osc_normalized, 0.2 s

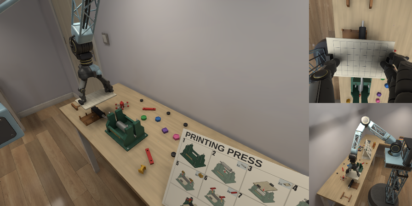R 569 230 192, 0 0 -100, 99 -13 0, 122, tips 0 -74 180, 30 89 178, 0 71 182, -30 90 178. Base. Camera 148 -519 640, 66 50 -56, 58 -81 -3

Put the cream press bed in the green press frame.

[-0.011, -0.289, 0.027, 0.000, 0.000, 0.000, -1.00, 0.000, -0.013, -0.010, 0.000, 0.006, -0.003, 0.000, 0.008, -0.007, 0.000, 0.000, 0.000, 0.000, 0.000, 0.000]
